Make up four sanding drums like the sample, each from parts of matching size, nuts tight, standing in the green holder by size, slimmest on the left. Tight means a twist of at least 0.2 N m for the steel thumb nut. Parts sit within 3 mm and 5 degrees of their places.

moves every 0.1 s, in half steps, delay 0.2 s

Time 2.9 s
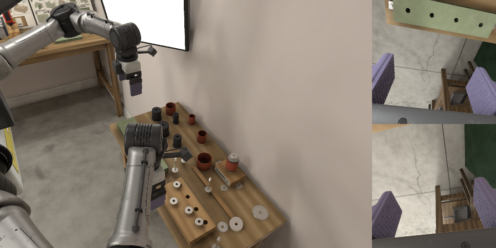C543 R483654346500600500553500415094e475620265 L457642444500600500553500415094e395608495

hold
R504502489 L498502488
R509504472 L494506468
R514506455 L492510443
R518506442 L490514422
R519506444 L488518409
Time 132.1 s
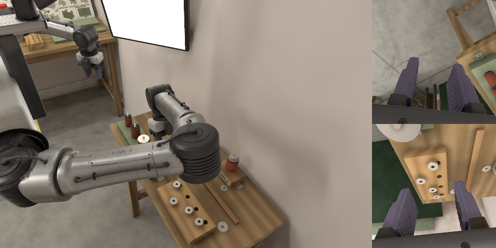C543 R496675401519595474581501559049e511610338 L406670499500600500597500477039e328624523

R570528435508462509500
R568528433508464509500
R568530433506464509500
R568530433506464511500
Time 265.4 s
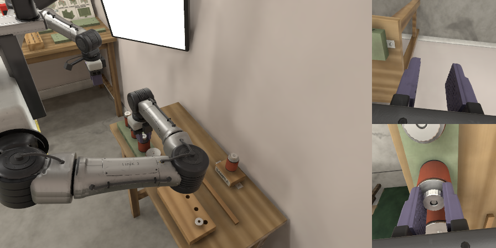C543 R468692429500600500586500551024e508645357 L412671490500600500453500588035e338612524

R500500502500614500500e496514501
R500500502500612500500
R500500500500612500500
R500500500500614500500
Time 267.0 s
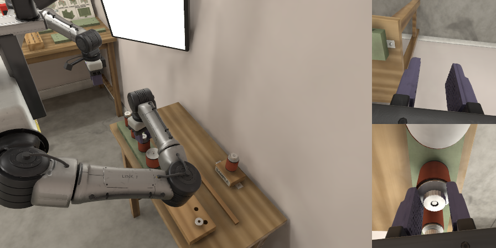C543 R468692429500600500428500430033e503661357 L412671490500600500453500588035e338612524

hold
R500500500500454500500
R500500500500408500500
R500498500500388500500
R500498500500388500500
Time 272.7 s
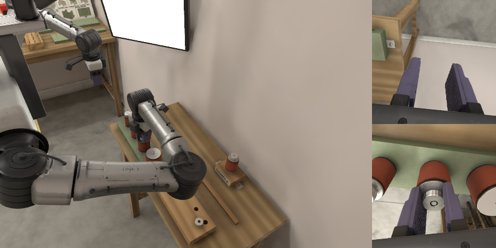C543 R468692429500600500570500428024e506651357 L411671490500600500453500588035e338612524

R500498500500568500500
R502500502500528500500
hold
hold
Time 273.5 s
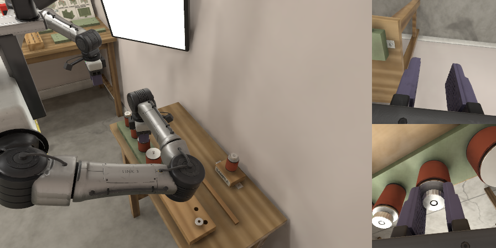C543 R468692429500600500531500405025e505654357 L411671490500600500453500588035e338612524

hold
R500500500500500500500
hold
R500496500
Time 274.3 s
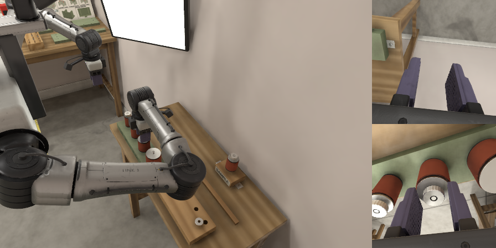C543 R468689429500600500544500410035e506652357 L411671490500600500453500588035e338612524

R540432440500464500500
R553458422498462500505e521466411
R560484412498462500500e516478394
R562500412500462500500e508488385
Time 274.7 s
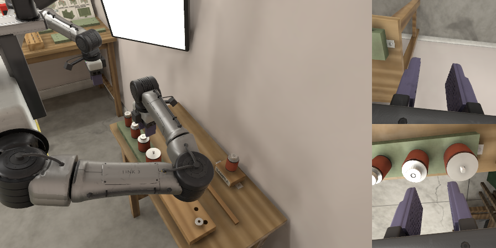C543 R474674419500600500563500422035e510643350 L412671490500600500453500588035e338612524

R561514410500462500500
R561522410500464500500
R562526412498464500500
R560528412498462500500
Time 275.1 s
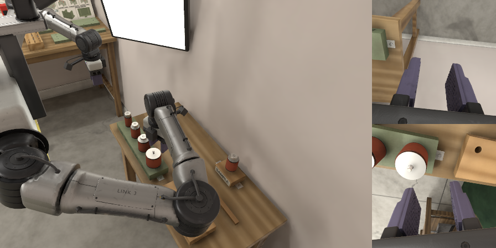C543 R489675398500600501584500445040e510641320 L412671490500600500453500588035e338612524

R560530412500462500500
R560530412500462500500
R562530412500462498500
R560532414500462498500
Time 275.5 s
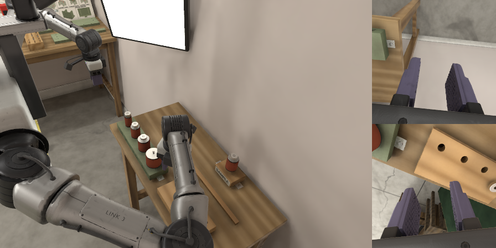C543 R500680382499600500594501467040e506641303 L412671490500600500453500588035e338612524

R558536415500462500500
R559538417500464500500
R554542424500466498500
R545544433500468498500
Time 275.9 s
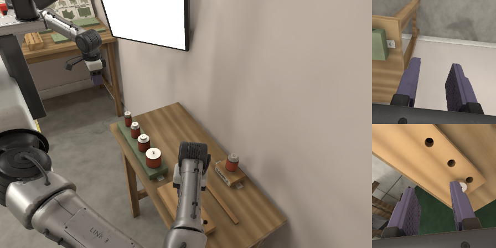C543 R512688363499600500600501494040e498640285 L412671490500600500453500588035e338612524

R531542454500474500500
R518534475500482500500e492496489
R508520490
R504506497
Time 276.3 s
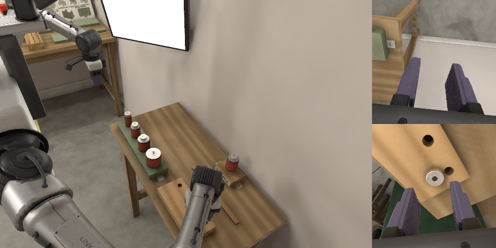C543 R521697351500600500599500515040e491639276 L412671490500600500453500588035e338612524

hold
hold
R497520509
R497540515
R496544513
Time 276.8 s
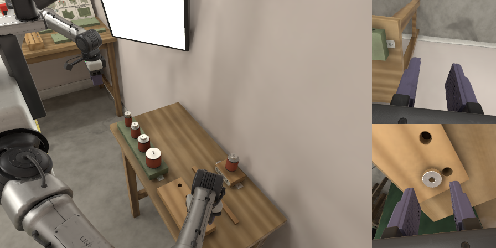C543 R521698350500600500598500517040e491638275 L412671490500600500453500588035e338612524

R499536504
R500520498
R500506500
R500500502
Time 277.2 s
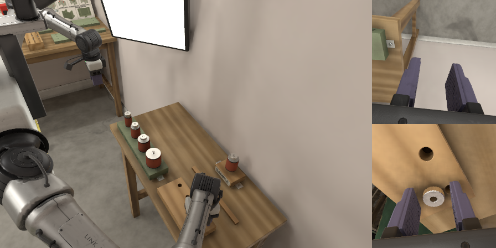C543 R521706352500600500599500517040e492642278 L412671490500600500453500588035e338612524

R500500502500500500476
hold
hold
hold
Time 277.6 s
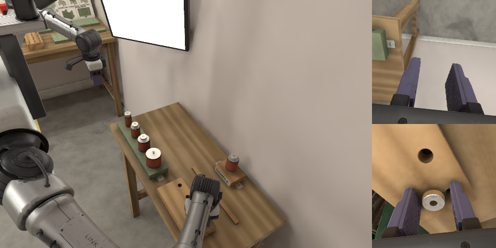C543 R521707352500600500599500517040e492642278 L412671490500600500453500588035e338612524

hold
hold
hold
hold
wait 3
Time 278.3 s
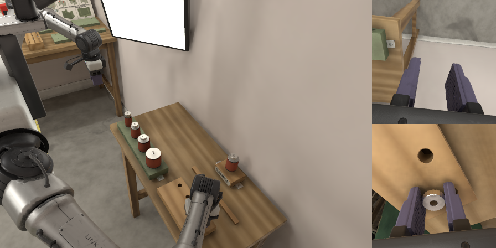C543 R521707352500600500599500517025e492642278 L412671490500600500453500588035e338612524

hold
R498474500500496500500
R497446505500490500490
R490422514500478500500
R480412528498468500500
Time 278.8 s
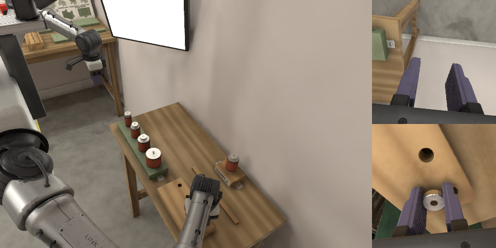C543 R521705352500600500598500518024e492641277 L411671490500600500453500588035e338612524

R466416549498464500500
R453432567500462500500
R443452579500462500500e537498559
R440466586500462500500e541500574
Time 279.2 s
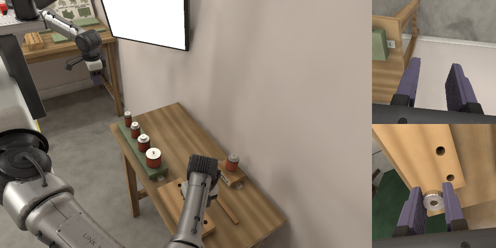C543 R517688358500600500593500538024e495638280 L412671490500600500453500588035e338612524

R438482586500462502500e541502582
R434492589500462502500
R434496589500462500500
R435500591500462500500
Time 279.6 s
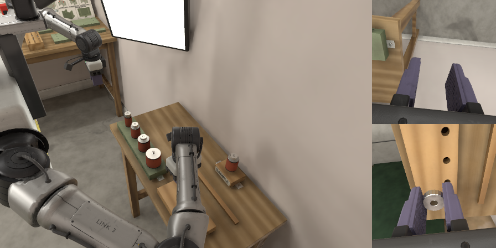C543 R504680376500600500578500562024e503638294 L412671490500600500453500588035e338612524

R437506590500462500500
R436512588500462502500
R441518581502464502500
R449522570502468500500
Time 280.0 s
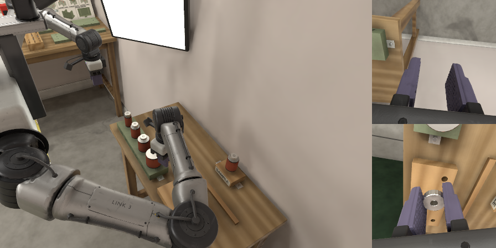C543 R491680395500600499558500581024e510641316 L412671490500600500453500588035e338612524

R464526549500476500500
R479528528500484500500
R492520512502492500500
hold
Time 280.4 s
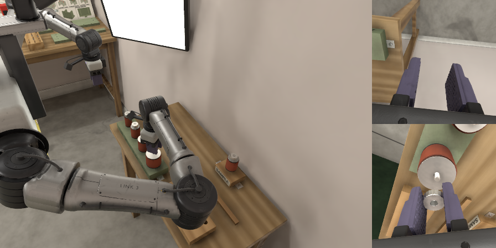C543 R480685410500600499538501593024e511645334 L411671490500600500453500588035e338612524

R500500500500500500500
hold
R500498500500494500500
R502500500500466500500
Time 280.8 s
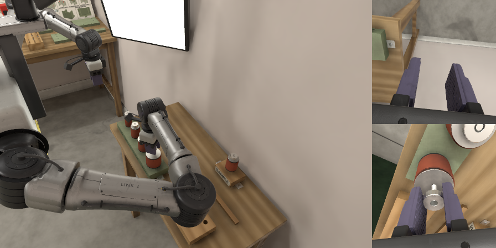C543 R479688411500600500534500594024e510647336 L412671490500600500453500588035e338612524

R502500498500434500500
R500500500500418500500
R500500500500420500500e502484502
R500504500500450500500
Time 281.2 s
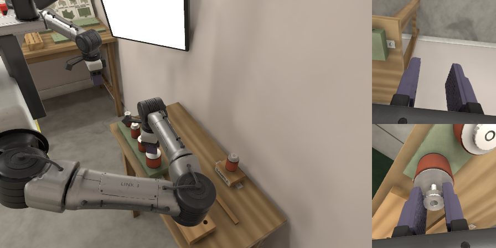C543 R479687411500600500510500599024e510646336 L412671490500600500453500588035e338612524

R502506500
R500510498
R500512500
R500514500500500500500
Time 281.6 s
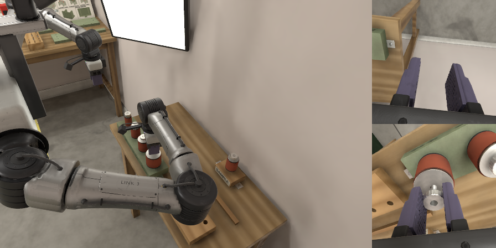C543 R479688411500600500473500596024e511644336 L412671490500600500453500588035e338612524

R500512500500506500500
R500506500500542500500
R500502500500582500500
R500502500500604500500
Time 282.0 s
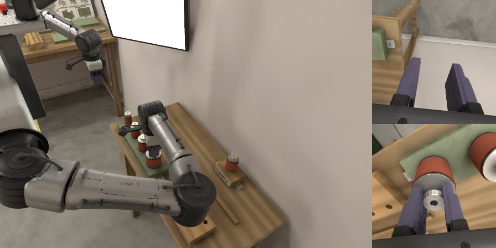C543 R479691411500600500474500597024e510646335 L412671490500600500453500588035e338612524

R500502500500608500500
R500502500500608500500
R500502500500608500500
R500502500500606500500e496512501
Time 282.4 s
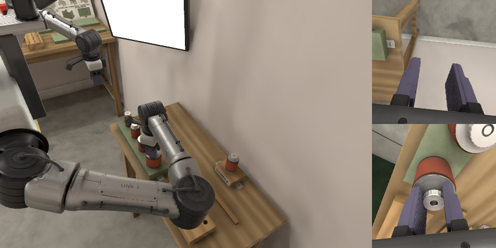C543 R479691411500600500549500587024e509650335 L412671490500600500453500588035e338612524

R500502498500608500500
R500502498500608500500
R500502500500606500500
R500502500498606500500
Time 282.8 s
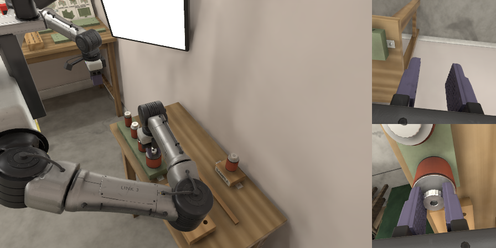C543 R479691411500600500593500536024e509652335 L412671490500600500453500588035e338612524

R500502500500608500500
R500502498500606500500
R500502498500606500500e500500500
R500502500500608500500e506486499
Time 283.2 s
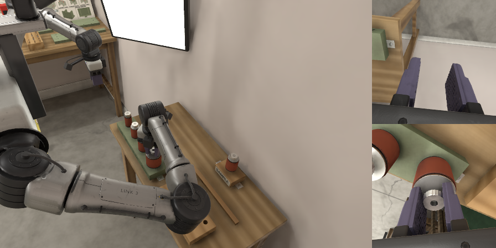C543 R479691411500600500592500460024e507657335 L412671490500600500453500588035e338612524

R500502500500608500500
R500502500500608500500
R500502500500606500500e502496498
R500502500500606500500e504488499
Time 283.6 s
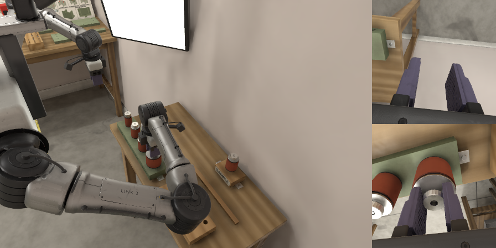C543 R479691411500600500537500407024e507657335 L412671490500600500453500588035e338612524

R500502500500606500500
R500502500500608500500
R500502500500600500500
R500502500500564500500
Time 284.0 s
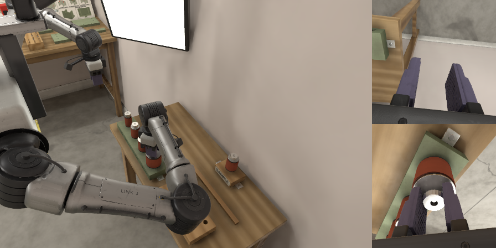C543 R479691411500600500461500408024e507657335 L412671490500600500453500588035e338612524

R500502500500524500500
hold
hold
R500502500500500500510
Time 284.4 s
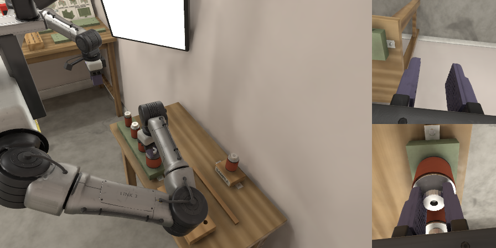C543 R479691411500600500423500437024e506660335 L412671490500600500453500588035e338612524

hold
hold
hold
hold
hold
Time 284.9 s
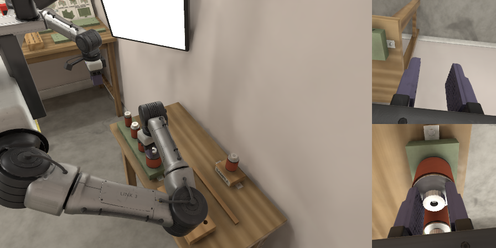C543 R479691411500600500422500437034e506661335 L412671490500600500453500588035e338612524

R500500500500490500500
R500500500500452500500
R500500500500412500500e508476501
R500498500500392500500
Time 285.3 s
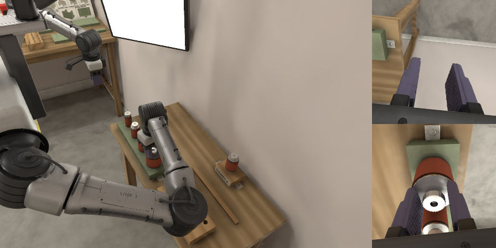C543 R479692411500600500427500432034e506661335 L412671490500600500453500588035e338612524

R500498500500388500500
R500500500500388500500
R500500500500388500500
R500500500500388500500
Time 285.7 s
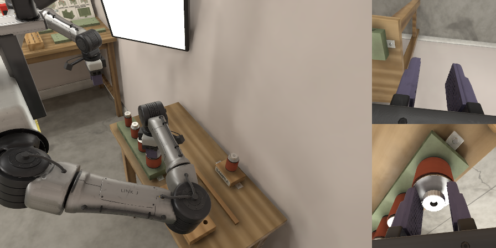C543 R479691411500600500495500400034e508656335 L412671490500600500453500588035e338612524

R500500500500386500500e506476501
R500500500500386500500
R500500500500388500500
R500500500500388500500
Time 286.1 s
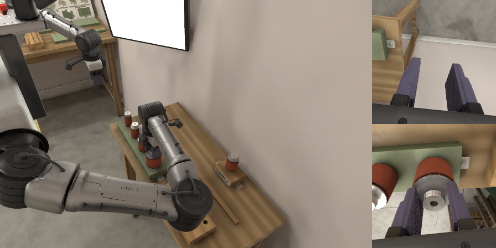C543 R479691411500600500571500429034e509652335 L412671490500600500453500588035e338612524

R500500500498388500500
R500500500498388500500
R500500500500386500500
R500500500500386500500e504480501
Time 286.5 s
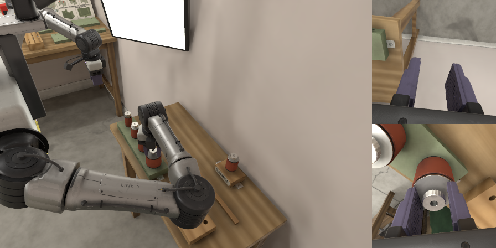C543 R479691411500600500600500503034e510648335 L412671490500600500453500588035e338612524

R500498500500388500500
R500500500500388502500
R500500500500388500500
R500500500500386500500
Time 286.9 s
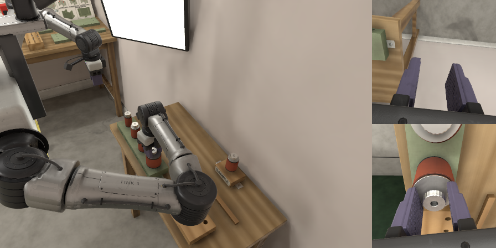C543 R479691411500600500565500576034e511645336 L412671490500600500453500588035e338612524

R500500500500386500500
R500500500500386500500e503480504
R500500500500388500500
R500498500500388500500
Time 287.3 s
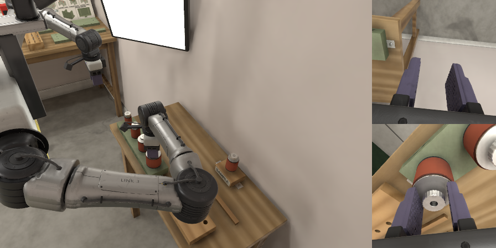C543 R479691411500600500488500599034e511642336 L412671490500600500453500588035e338612524

R500500500500388500500
R500500500500386500500
R500500500500388500500
R500500500500388500500
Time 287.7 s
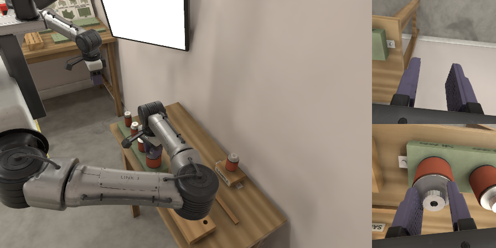C543 R479691411500600500413500550034e512639336 L412671490500600500453500588035e338612524

R500500500500394500482e502482502
R500500500500430500500
R500498500500476500500
R500500500500536500500
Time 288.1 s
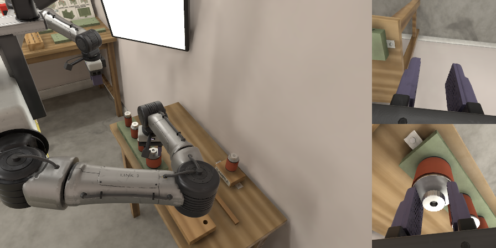C543 R479691411500600500401500485034e512636337 L412671490500600500453500588035e338612524

R500500500500586500500
R500500500500610500500
R500500500500616500500
R500500500500614500500
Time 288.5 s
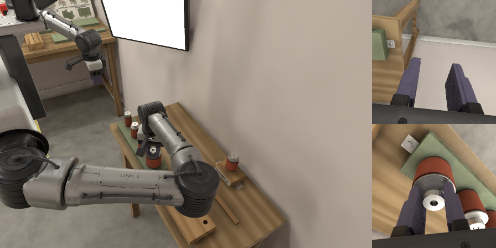C543 R479691411500600500405500530025e512637337 L412671490500600500453500588035e338612524

R500500500500614500500e499510496
R500500500500614500500
R500500500500614500500
R500500500500614500500
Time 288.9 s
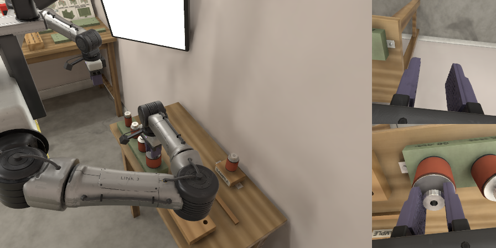C543 R479691411500600500458500591025e511640336 L412671490500600500453500588035e338612524

R500500500500614500500
R500500500500614500500e498510500
R500500500500614500500
R500500500500614500500
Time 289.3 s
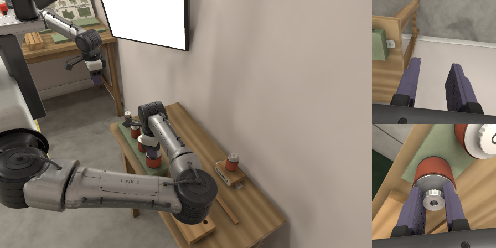C543 R479691411500600500530500596025e511643336 L412671490500600500453500588035e338612524

R500500500500614500500
R500500500500614500500
R500500500500614500500e498512498
R500500500500614500500
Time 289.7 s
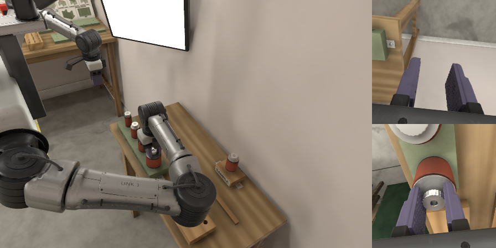C543 R479691411500600500591500542025e510646335 L412671490500600500453500588035e338612524

R500500500500614500500
R500500500500614500500
R500500500500614500500
R500500500500614500500e496514501
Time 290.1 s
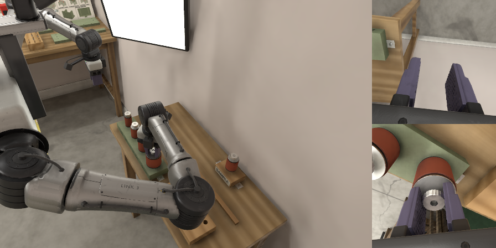C543 R479691411500600500592500461025e510649335 L412671490500600500453500588035e338612524

R500500500500614500500
R500500500500614500500
R500500500500614500500
R500500500500614500500
